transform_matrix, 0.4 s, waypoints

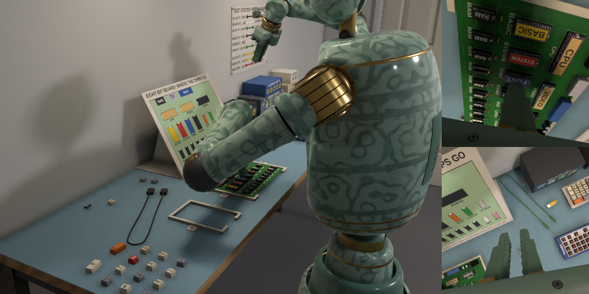R 489 -364 335, 40 -12 -91, -22 -97 4, 14. L 377 -13 38, 1 -28 -96, 100 -1 1, 0. Base. Camera -139 1121 574, 44 -83 -34, -89 -47 0
right matrix: 0.889 -0.222 0.401 0.489 -0.187 -0.974 -0.124 -0.364 0.418 0.035 -0.908 0.335; gripper: 0.014
left matrix: 0.010 1.000 0.007 0.377 0.960 -0.008 -0.279 -0.013 -0.279 0.010 -0.960 0.038; gripper: 0.000
base: 0.000 0.000 0.000

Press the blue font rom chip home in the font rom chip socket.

right matrix: 0.889 -0.222 0.401 0.489 -0.187 -0.974 -0.125 -0.364 0.418 0.036 -0.908 0.334
left matrix: 0.011 1.000 0.010 0.378 0.960 -0.008 -0.279 -0.014 -0.279 0.012 -0.960 0.036; gripper: 0.001
